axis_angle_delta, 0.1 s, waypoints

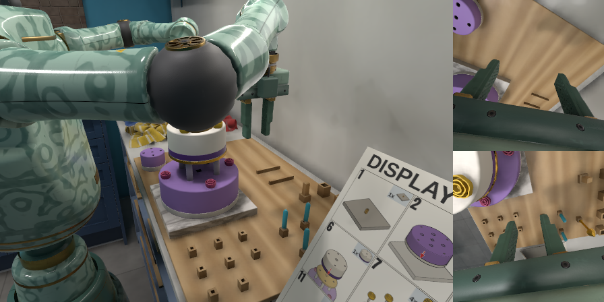R 494 -199 225, -1 1 -100, 100 10 -1, 34. L 451 194 193, 5 -18 -98, 94 34 -1, 80. Base. Camera 256 -721 431, 29 87 -40, 95 -32 -1

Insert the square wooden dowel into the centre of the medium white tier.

right position: 4.1 -0.3 -3.0; rotation: -0.01 -1.00 0.07 1.0; gripper: 3.7
left position: 0.0 -0.1 0.0
base: 0.0 0.0 0.0
